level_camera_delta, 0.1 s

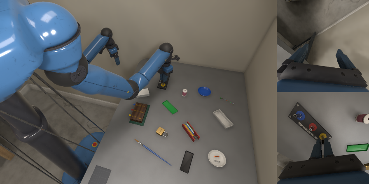R 124 767 768, 0 100 0, 62 0 -78, 13. L -214 777 1003, 8 99 9, -50 -4 87, 94. Base. Camera 834, -4 76 65, 100 5 0

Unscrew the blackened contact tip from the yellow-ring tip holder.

R500500500500512500500 L500500500 B500500500
